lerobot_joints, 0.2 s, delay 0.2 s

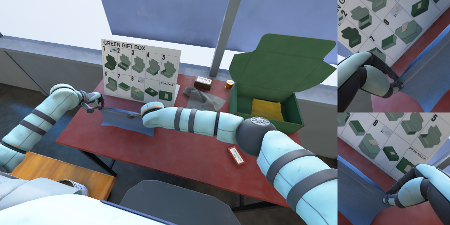R joints 70 -3 -83 68 48 -79 124, 432 202 905, 0 25 -97, 100 4 1, 0, tips 14 30 106, 14 42 105, 5 37 57. L joints -2 53 1 102 65 -67 29, 420 449 904, 0 -1 -100, -100 -1 0, 0, tips 13 -33 103, 14 -47 104, 6 -38 53. Torso joints 344. Base. Head 15 52. Camera 84 23 1465, 56 16 -81, 26 -97 -1
{"right_j1.pos": 69.6, "right_j2.pos": -3.5, "right_j3.pos": -82.5, "right_j4.pos": 68.3, "right_j5.pos": 47.7, "right_j6.pos": -78.7, "right_j7.pos": 124.2, "right_grip.pos": 0, "right_thumb_x.pos": 13.6, "right_thumb_y.pos": 29.7, "right_thumb_z.pos": 105.7, "right_index_x.pos": 14.1, "right_index_y.pos": 42.2, "right_index_z.pos": 105.2, "right_middle_x.pos": 5.5, "right_middle_y.pos": 37.2, "right_middle_z.pos": 56.6, "left_j1.pos": -2.0, "left_j2.pos": 52.7, "left_j3.pos": 0.6, "left_j4.pos": 102.2, "left_j5.pos": 64.8, "left_j6.pos": -67.0, "left_j7.pos": 29.3, "left_grip.pos": 0, "left_thumb_x.pos": 13.3, "left_thumb_y.pos": -33.4, "left_thumb_z.pos": 102.7, "left_index_x.pos": 13.8, "left_index_y.pos": -46.5, "left_index_z.pos": 103.5, "left_middle_x.pos": 5.5, "left_middle_y.pos": -37.8, "left_middle_z.pos": 53.0, "t1.pos": 344.2, "forward.pos": 0.0, "left.pos": 0.0, "turn_left.pos": 0.0, "pan.pos": 15.0, "tilt.pos": 52.1}

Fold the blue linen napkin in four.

{"right_j1.pos": 69.3, "right_j2.pos": 3.7, "right_j3.pos": -78.7, "right_j4.pos": 83.6, "right_j5.pos": 54.7, "right_j6.pos": -94.0, "right_j7.pos": 128.5, "right_grip.pos": 0, "right_thumb_x.pos": 12.6, "right_thumb_y.pos": 38.7, "right_thumb_z.pos": 102.7, "right_index_x.pos": 15.2, "right_index_y.pos": 35.9, "right_index_z.pos": 103.0, "right_middle_x.pos": 5.5, "right_middle_y.pos": 37.3, "right_middle_z.pos": 56.2, "left_j1.pos": -2.6, "left_j2.pos": 54.8, "left_j3.pos": 0.7, "left_j4.pos": 112.6, "left_j5.pos": 65.1, "left_j6.pos": -74.9, "left_j7.pos": 40.8, "left_grip.pos": 0, "left_thumb_x.pos": 13.2, "left_thumb_y.pos": -35.5, "left_thumb_z.pos": 102.1, "left_index_x.pos": 13.6, "left_index_y.pos": -44.6, "left_index_z.pos": 102.9, "left_middle_x.pos": 5.5, "left_middle_y.pos": -37.5, "left_middle_z.pos": 53.4, "t1.pos": 344.5, "forward.pos": 0.0, "left.pos": 0.0, "turn_left.pos": 0.0, "pan.pos": 15.0, "tilt.pos": 52.0}
